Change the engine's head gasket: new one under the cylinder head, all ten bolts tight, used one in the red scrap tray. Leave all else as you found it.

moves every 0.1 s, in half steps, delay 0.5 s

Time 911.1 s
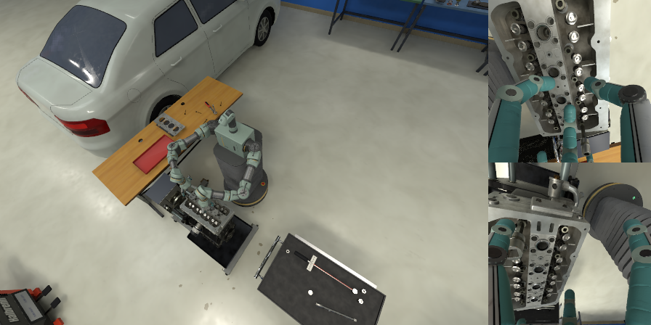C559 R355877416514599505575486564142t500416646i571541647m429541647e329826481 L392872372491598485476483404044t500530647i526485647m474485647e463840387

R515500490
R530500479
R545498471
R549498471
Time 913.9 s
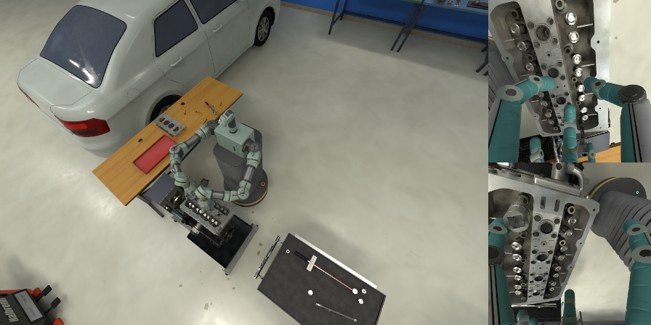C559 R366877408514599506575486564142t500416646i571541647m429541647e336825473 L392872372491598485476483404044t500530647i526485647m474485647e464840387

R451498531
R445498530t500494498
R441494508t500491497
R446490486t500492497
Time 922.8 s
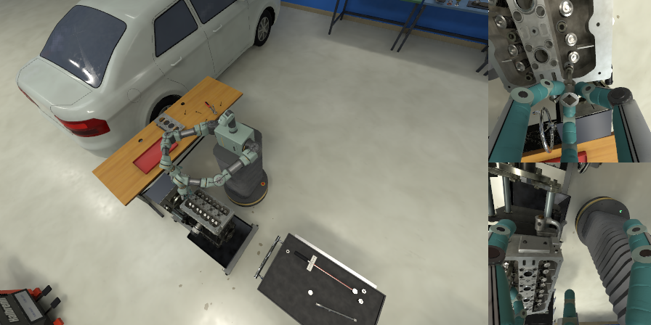C559 R333871441514599505575486564142t500418646i571541647m429541647e316823507 L348878400491598485476483404017t500516646i514492646m485491646e421839415

L572510454t500485492i480509488m523512486
L536520476
L508520497i481509489m522512487
hold
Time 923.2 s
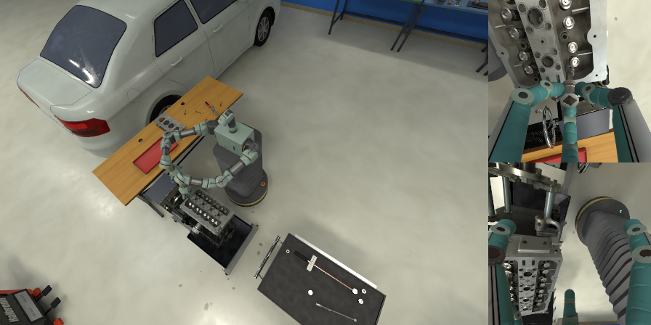C559 R333871442514599505575486564142t500418646i571541647m429541647e316823507 L355872397490598485475483405018t500516646i514491646m484492646e426837410

hold
hold
hold
Lt500486493m523512486
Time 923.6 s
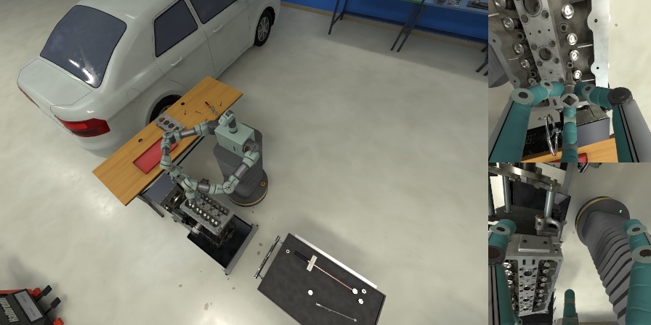C559 R334871441514599505575486564142t500418646i571541647m429541647e316823507 L366874389490598485475483405017t500516645i514491645m485492646e438840400

hold
R504496502
hold
hold
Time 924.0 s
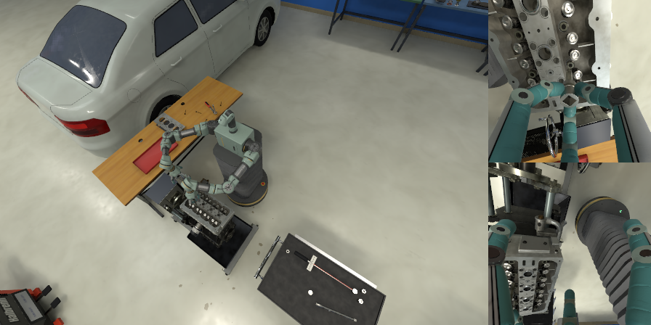C559 R333871441514599505575486564142t500418646i571541647m429541647e316823508 L365875389491598485475483405017t500516645i514491645m485491646e438841400

hold
L504504498
R504496500 L502514496500500502500
L501522494
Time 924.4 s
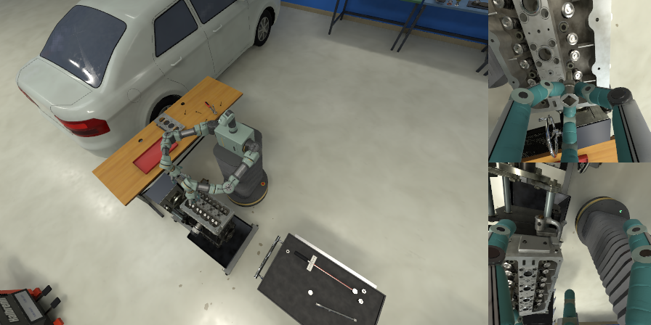C559 R333871441514599505575486564142t500418646i571541647m429541647e316823507 L365875389491598485475483405017t500516645i514492645m485491646e438841400

L499522494500500504500
L502514496
hold
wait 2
L504504502
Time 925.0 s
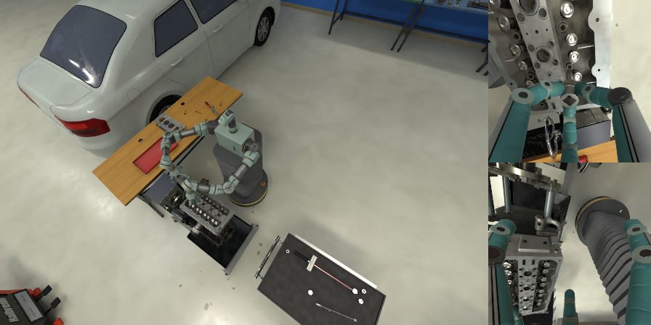C559 R334871441514599505575486564142t500418646i571541647m429541647e316823507 L365877388490598485475483405017t500516645i514492645m485491646e438843400

L502510502500500498500
L502514500
L502512500
L504508500
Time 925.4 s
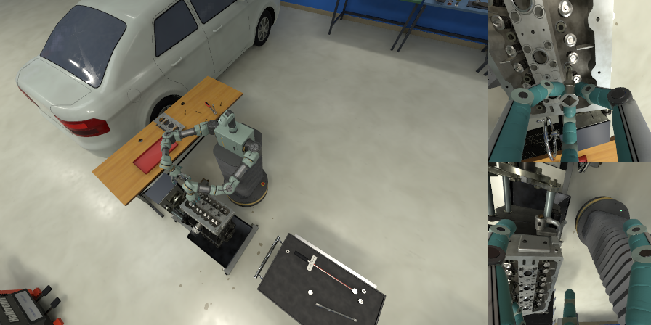C559 R334871441514599505575486564142t500418646i571541647m429541647e316823507 L365880388489598485476483405017t500516645i514492645m485491646e438845400

L502504500i480508489
L502502500500494502500
L502502502502486502500
L502502502502482504500
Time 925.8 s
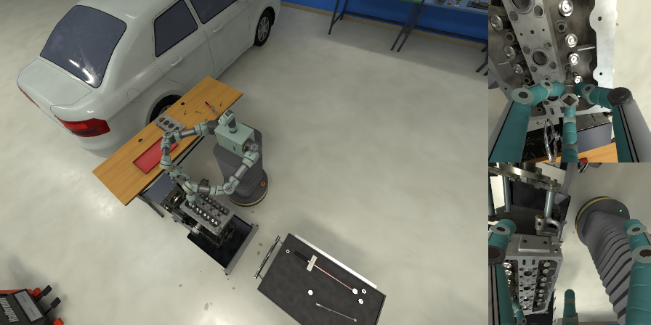C559 R333871441514599505575486564142t500418646i571541647m429541647e316823507 L365882387490598485475483405017t500516645i514492645m485491646e438846401

L504502500502480504500
L506502497502480504500
L508502497502480504500
L508502499502480504500
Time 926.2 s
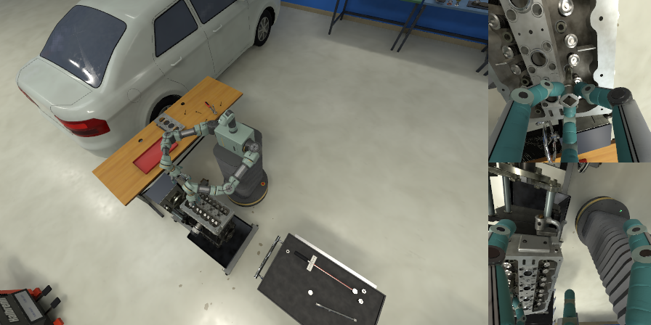C559 R334871441514599505575486564142t500418646i571541647m429541647e316823507 L364883387490598485478483404017t500516645i514492645m485491646e437847401

L506502503500480502500
L505502506502478502500t499487493i480507489
L503502506502478502500
L500502502502480504500
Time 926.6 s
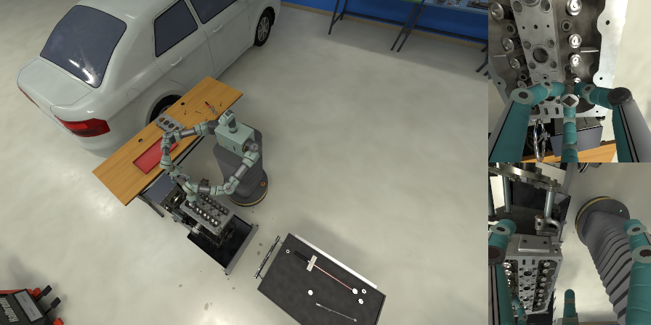C559 R334871441514599505575486564142t500418646i571541647m429541647e316823507 L364883387489598486490485402017t500516645i514492645m485491646e438847401

L500502500502480504500t499487493i479508488m524513484
L502504498502476504500t499486494
L506506497502468504500t499486494
L506510497503462506500t499486493m525514483e498508502
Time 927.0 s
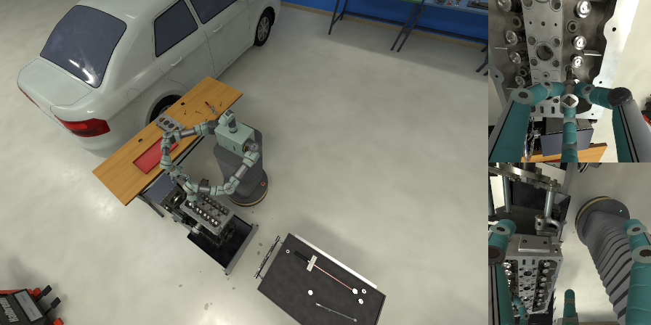C559 R334871441514599505575486564142t500418646i571541647m429541647e316823507 L365883388490598485502485401017t500516645i514491645m485491646e438846400

L506512499505460506500t499487493m524514484e500514504
L504514500504470504500t499488494i480507489m523513485
hold
hold
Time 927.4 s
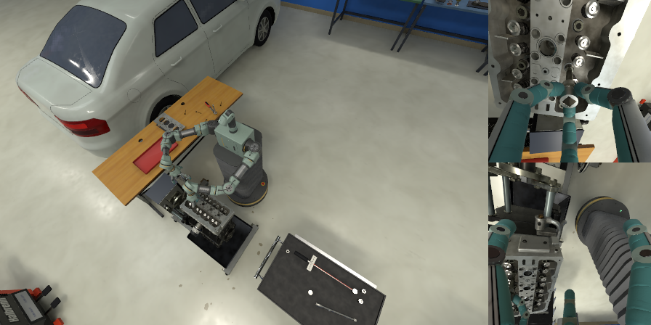C559 R334871441514599505575486564142t500418646i571541647m429541647e316823507 L364883388489598485516487402017t500515645i514491645m485491646e438845400

L506512497500498500500t499487493m524513484
hold
Lt499486493i479508488m525514483
L504510500t499485492i477509487m527515482
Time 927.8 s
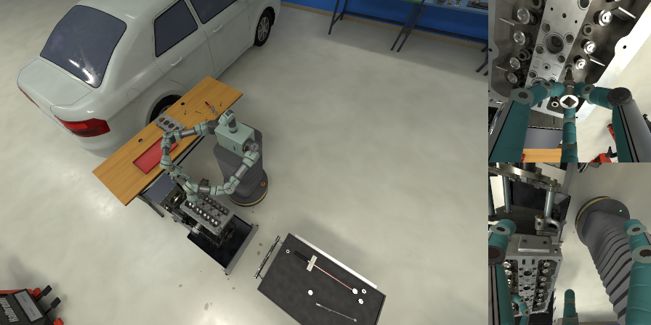C559 R334871441514599505575486564142t500418646i571541647m429541647e316823507 L364883388489598485534489407017t500515645i513492645m485491646e438846400

L504506502t499484492i477509486m528515481
L506500501t499484492
L506494501t499484492
L506490501500502498500
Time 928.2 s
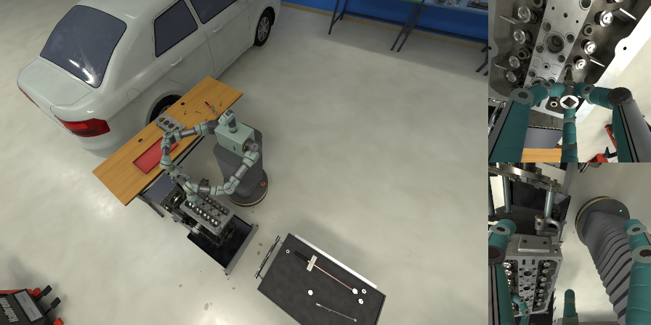C559 R334871441514599505575486564142t500418646i571541647m429541647e316823507 L364883387489598485535489407017t500515645i513492645m485491646e438846400

L506488503500514498500
L504486504498526496500t499484492i477509487m527515481
L504486504498536496500t499485492i478508487
L504488502495540494500t499485492i478508488m527514482
L504488502495540494500t499485492i479508488m526514482
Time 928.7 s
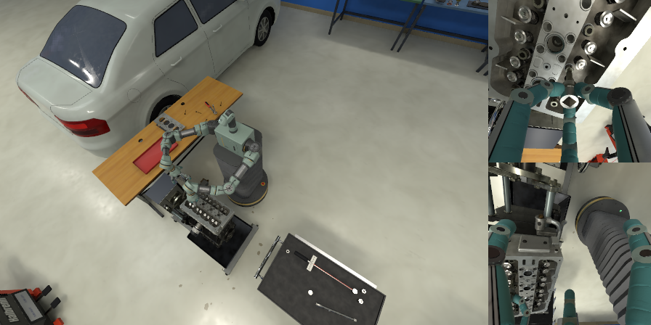C559 R333871441514599505575486564142t500418646i571541647m429541647e316823507 L364883387489598485535489407017t500516645i513492645m485491646e438845400

L504490502495540494500t499486493
L504490504495540494500t499486493m526514483
R504498502 L506490503495540494500t499486493i479508489
L506490503495540494500t499486493
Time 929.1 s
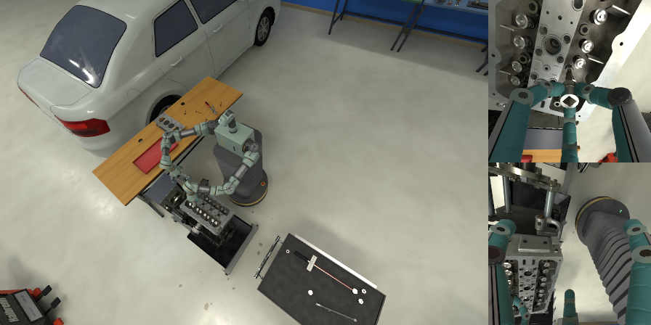C559 R334871441514599505575486564142t500418646i571541647m429541647e316823507 L365882388490598485520488403017t500516645i513492645m485491646e438845400

L504490502497536494500t499486493i480507489m525513483
L504492502498526496500t499487494
Lt499487494m525513484
Lt499487494i480507489m524513484
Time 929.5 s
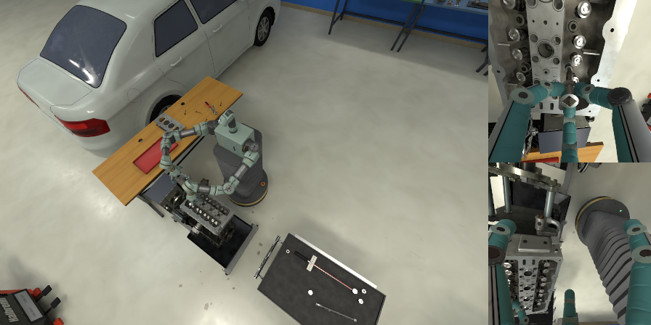C559 R333871441514599505575486564142t500418646i571541647m429541647e316823507 L365881388490598485499485401017t500516645i513492645m485491646e438845400

Lt499488494i481506490
Lt499488494m523512485
L504498502t499489495i482506491m523512486
L502504502500500498500t499489495
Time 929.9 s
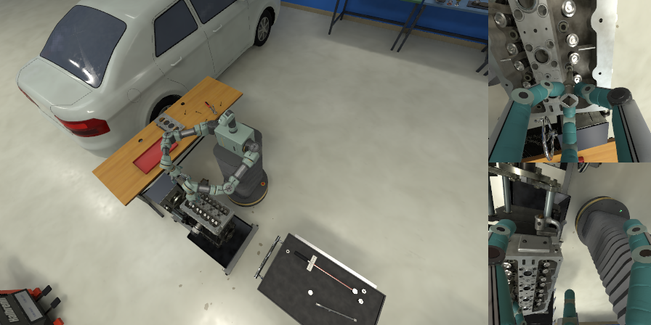C559 R334871441514599505575486564142t500418646i571541647m429541647e316823507 L365880388490598486476483404017t500516646i514492646m485491646e438845401

L502512500t499489495i482505491m522512486
L500514500502500498500t499489494i483505491
L502514498t499489495i483505492
L502508500t499490495m522511487
L502506500t499490495
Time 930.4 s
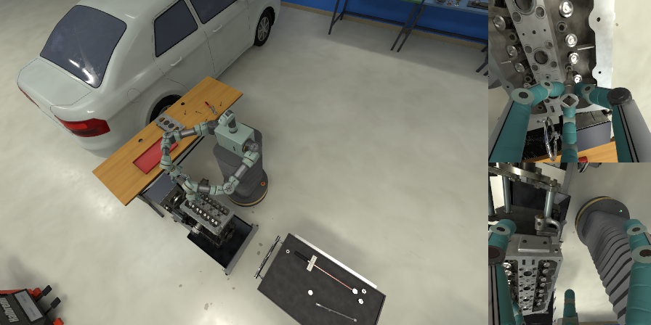C559 R334871441514599505575486564142t500418646i571541647m429541647e316823507 L365880388490598485475483405017t500516646i514491646m485491646e438845401

L502502502500494502500t499490495
L502500502500486502500t499490495
L502498502500480502500t499490495m521511487
L504498500500480504500t499490495i483504492
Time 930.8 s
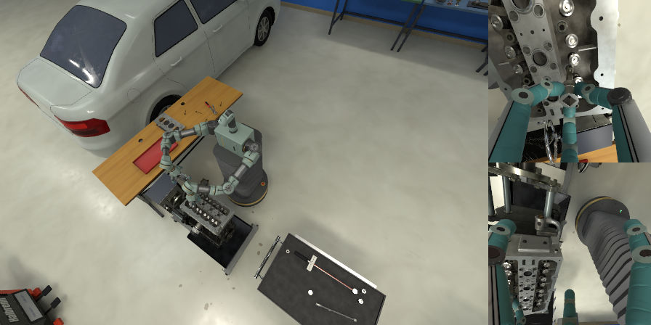C559 R334871441514599505575486564142t500418646i571541647m429541647e316823507 L364883387491599486475484404017t500516646i514491646m485491646e437847402

L506496499502480504500t499490495
L508496499502480504500t499490495
L508496501502480504500t499490495
L506496503502480504500t499490495m520512487
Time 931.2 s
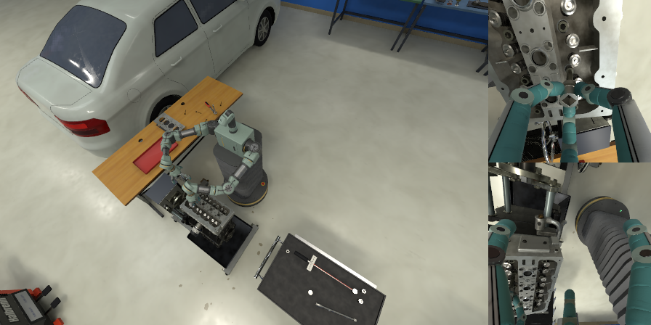C559 R334871441514599505575486564142t500418646i571541647m429541647e316823507 L364884387491599486480484403018t500516646i514492646m485490646e437847402

L505496506502480504500t499490495
L503496506502480502500t499490495
L500496504502480502500t499490495e491502509
L500496502502480504500t499490495
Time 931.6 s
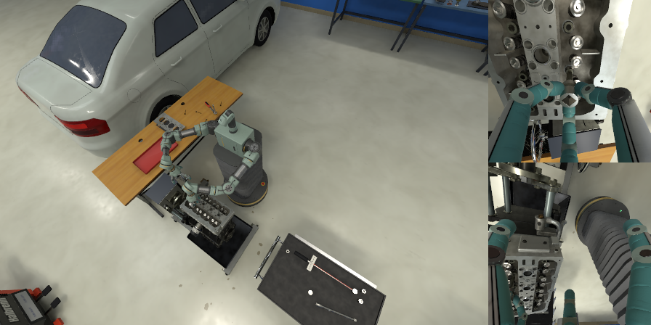C559 R334871441514599505575486564142t500418646i571541647m429541647e316823507 L364884387491599486492485401018t500516646i514492646m485490646e437847401

L502496498502480504500t499490495
L504496498500480504500t499490495
L506496497500480504500t499490495
L508496501500480504500t499490495
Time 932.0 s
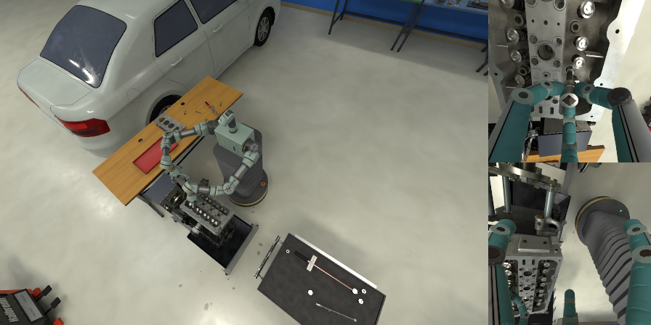C559 R334871441514599505575486564142t500418646i571541647m429541647e316823507 L364884388491599486505486401018t500516646i514492646m485491646e437846401

L510496503502480504500t499490495
L509496507502480504500t499490495
L505496508502480504500t499490495
L501498506502480502500t499490495
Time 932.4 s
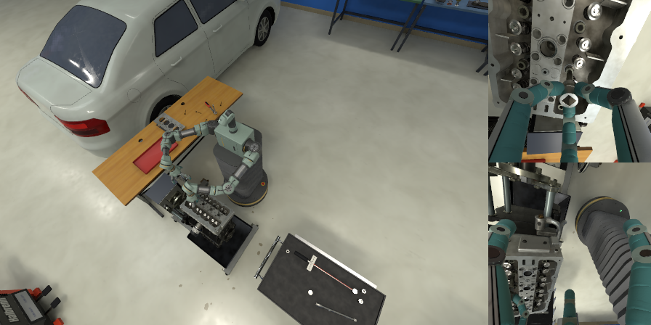C559 R334871441514599505575486564142t500418646i571541647m429541647e316823507 L364884387491599486518488402018t500516646i514491646m485491646e437846401

L498496502502480502500t499490495
L496496500502480504500t499490495
L500498500502476504500t499490495
L506500499503470506500t499490495
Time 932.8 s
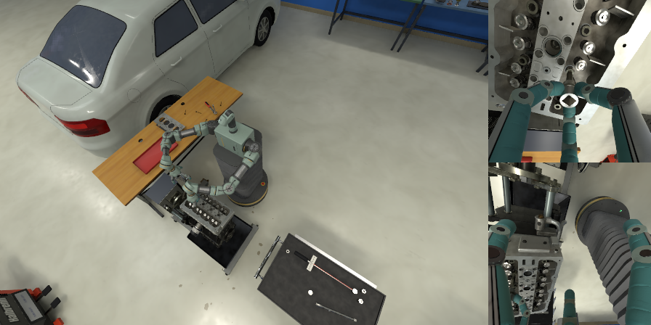C559 R334871441514599505575486564142t500418646i571541647m429541647e316823507 L365884388490599486528489405017t500516646i514491646m485491646e438846400

L506504499503462506500t499490495i482503491m522513486
L506504499503460508500t499489495m521512487
L504502500503470506500t499489495
Lt499489495
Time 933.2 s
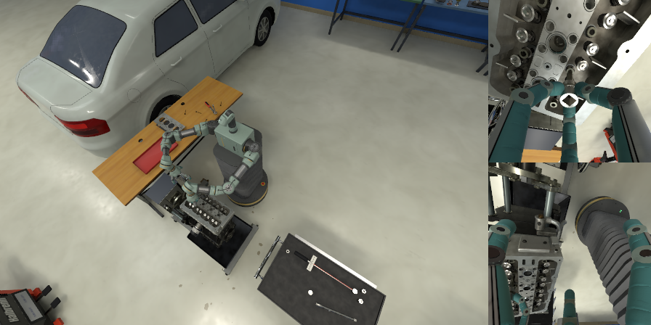C559 R334871441514599505575486564142t500418646i571541647m429541647e316823507 L364884388491599486541491409018t500516646i514492646m485491645e437845401

Lt499489495i482504491
Lt499489495
Lt499489495
L504500502t499492497i487504494m516510491
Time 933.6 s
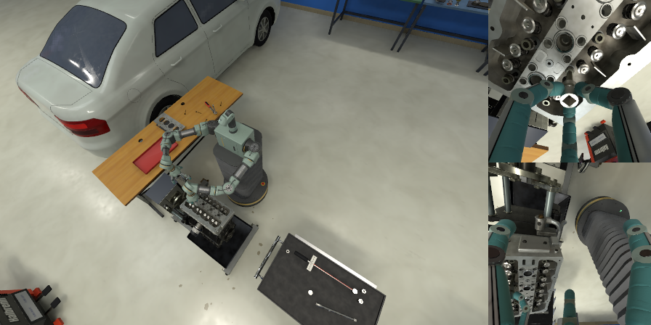C559 R334871441514599505575486564142t500418646i571541647m429541647e316823507 L364885387490599486558494419017t500516646i514492646m485491645e438845400

Lt500497499i495501498m506503497
Lt500501500i501500500m499500500
Lt500502500i502499500m498499500
Lt500503500i503498500m498499500
Lt500504500i503498500m497498500
Lt500511500i509494500m491494500
Lm492496500
hold
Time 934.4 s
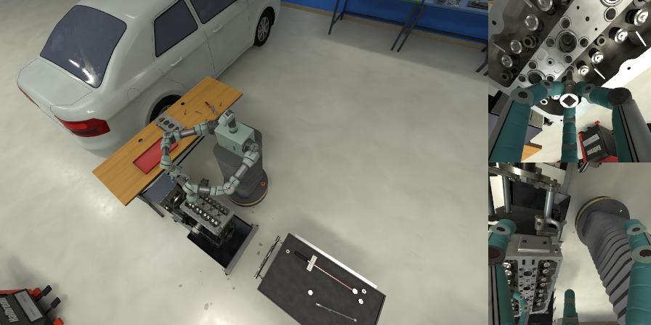C559 R334871441514599505575486564142t500418646i571541647m429541647e316823507 L364885387490598486562495421019t500517646i515491646m484490646e439845400

hold
L504492502i502499501m499500501
L505468506
R508498497 L513444507500502500500t500501500
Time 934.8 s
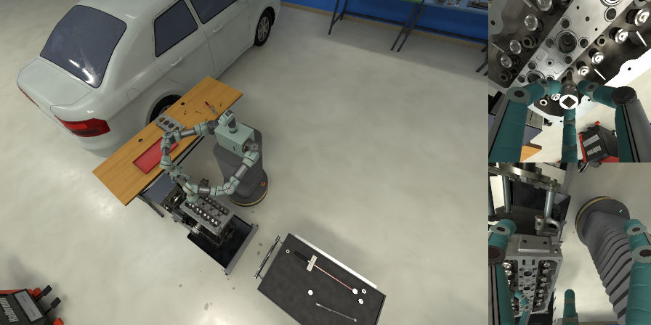C559 R334871441514599505575486564142t500418646i571541647m429541647e316823507 L364886387490599486562495421030t500523646i519489646m480488646e439845400

R532504475 L534442494498514498500
R561510449 L558462476497528494500
R583516429 L572482458497540494500e553510468
R590516422 L577490452497542494500e557520470
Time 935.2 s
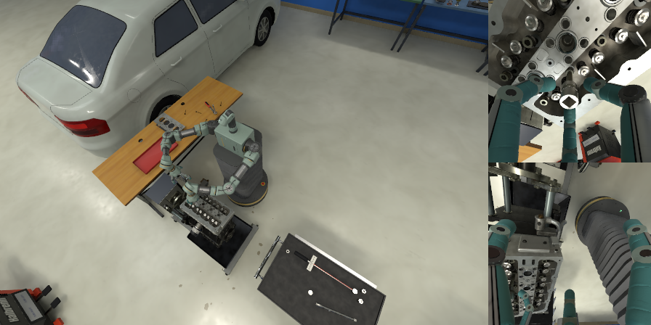C559 R334871441514599505575486564142t500418646i571541647m429541647e316823507 L364885387490599486562495421043t500530646i525485646m474485646e439845400

R589516424 L577490452495544494500e555520472
R587516427 L576488456495542492500e556516476
R587516429 L576486458495542492500
R587516429 L576488458495542492500
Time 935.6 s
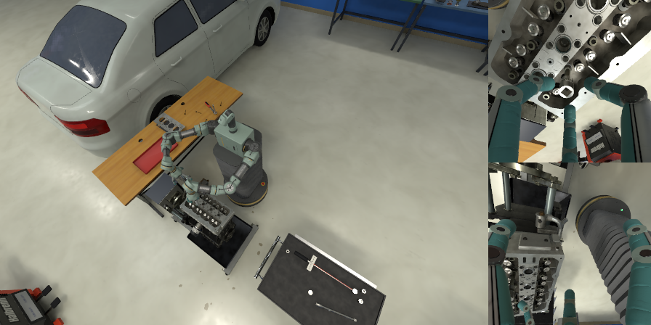C559 R339872436514599505575486564142t500418646i571541647m429541647e319824499 L370877386491598485553493416045t500530646i526484647m474485647e445840395

R587516427 L576488456495542492500
R585518427 L576488454495542494500e564500479
R570520440 L576488456495542494500
R550518459 L576486456495542494500
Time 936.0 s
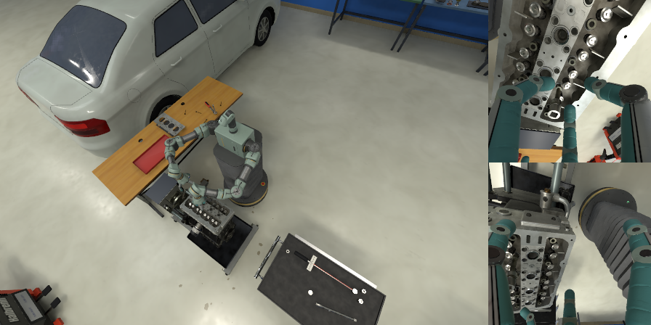C559 R352875424514599506575486564142t500418646i571541647m429541647e324825488 L381876378490598486533490406045t500530646i526484647m474485647e453842391

R521510472 L574486458495544492500e559500488
R503500476 L568486461495540492500e553498490
R513496474 L547490473495528494500e536498494
R537496474
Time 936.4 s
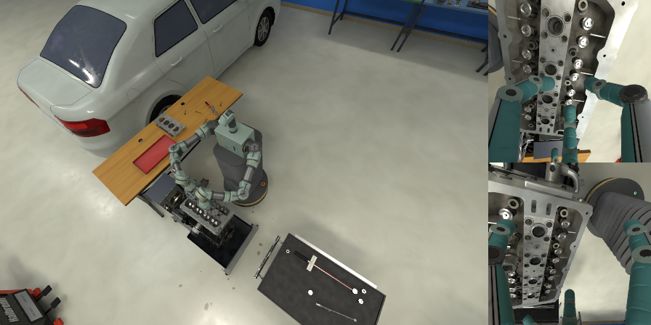C559 R367879411514599506575486564142t500418646i571541647m429541647e335826474 L394874370491599486507486401045t500530646i526484647m474485647e464843387

R555498472 L506498499
R557498472
R564498479 L500498504500500500500
R563500491t500510505 L502496504
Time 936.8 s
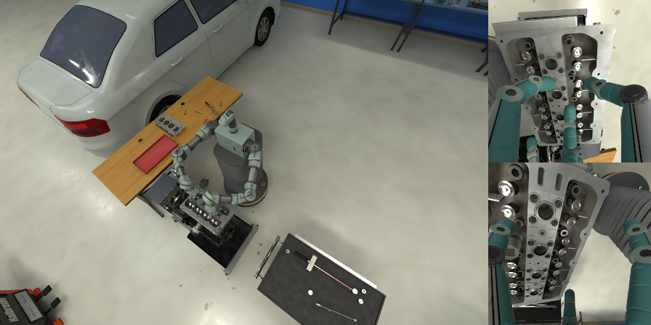C559 R373881403514599506575486564142t500418646i571541647m429541647e343828466 L408873361490598485479483404045t500530646i526484647m474485647e478842384

R525498511t500511505
R476496525t500503501
R445496534t500499500
R437496535t500498499
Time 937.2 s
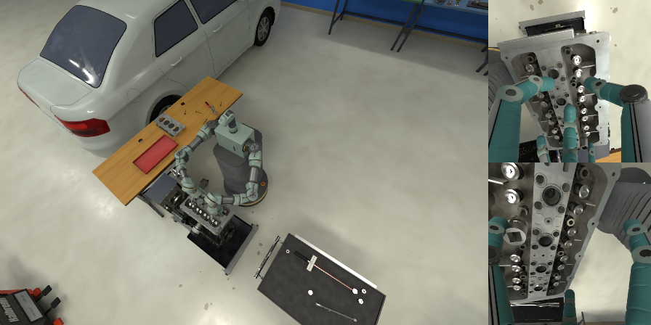C559 R380881398513599505576486564142t500410643i571541647m429541647e350828461 L409873360491598485475483405045t500530646i526484647m474485647e478842384

R434496527t500496498
R431496515t500490496
R462498498t500482494
R508500479t500478493
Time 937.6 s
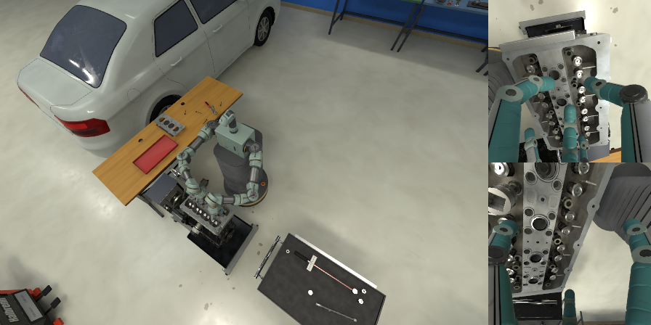C559 R385881398513599505575486564142t500420648i571541647m429541647e350828461 L411872360490598485475483405045t500530646i526484647m474485647e479842384

R553502470t500494498
R563498471t500502501
R564496481t500505502
R560498496t500509504
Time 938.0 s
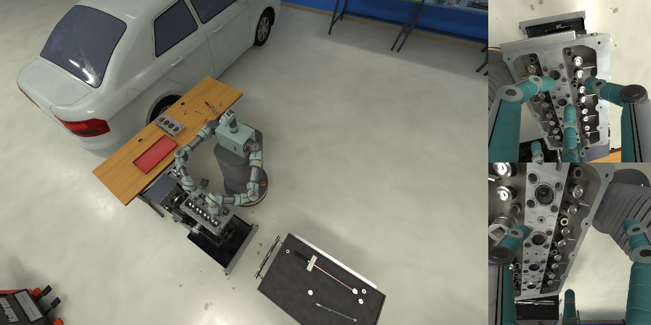C559 R377880403514599505574486566138t500434651i571541647m429541647e343828466 L411872360490598485475483405045t500530646i526484647m474485647e478842384

R521498512t500508503
R474498523t500502501
R445496532
R439498535
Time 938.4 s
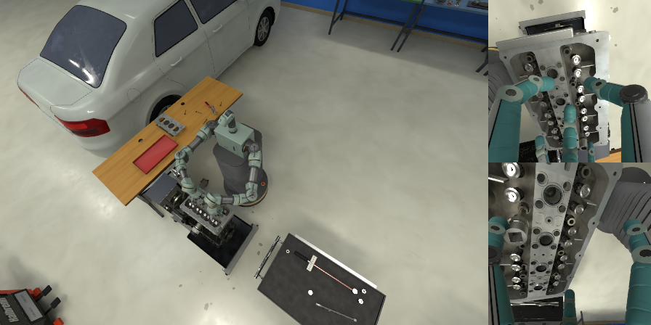C559 R379881398513599506576486564142t500410643i571541647m429541647e348828462 L409873360491598485475483405045t500530646i526484647m474485647e478842384

R435496529t500497499
R428496522t500495498
R451498511t500492497
R486500497t500484494
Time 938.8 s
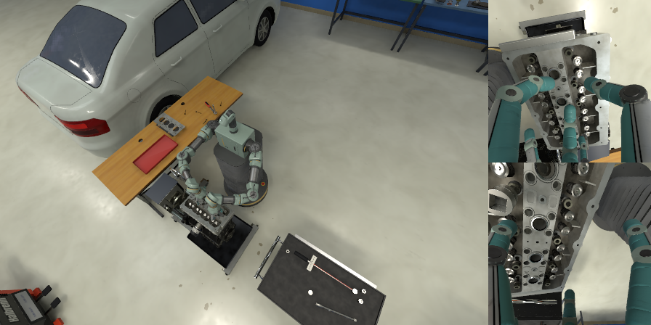C559 R385881398513599505575486564142t500419647i571541647m429541647e350828461 L410872360490598485475483405045t500530646i526484647m474485647e479842384

R520504476t500474492
R546502461t500474491
R562504461t500474490
R563504469t500471488
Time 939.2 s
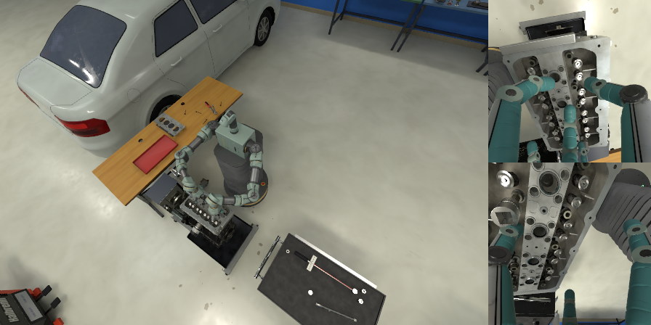C559 R380880401516599506570485570140t500431651i571541647m429541647e344829465 L412873359490598485476483404045t500530646i526484647m474485647e479842384

R530502483t500470486
R477500510t500485492
R447494536t500508504
R440492544t500514508
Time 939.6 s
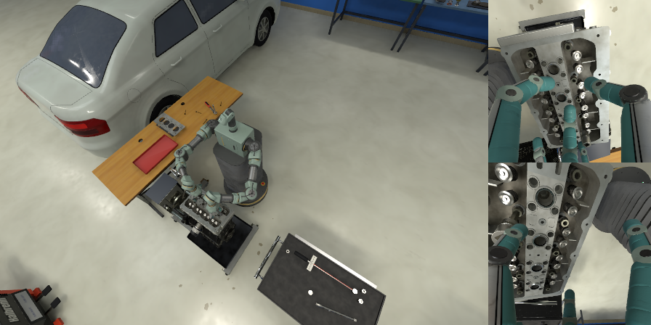C559 R378880402514599505577486563139t500431651i571541647m429541647e347828463 L408872362491598485475483405045t500530646i526484647m474485647e477842384

R441492534t500514507
R448494522t500515507
R465494508t500511504
Rt500502501
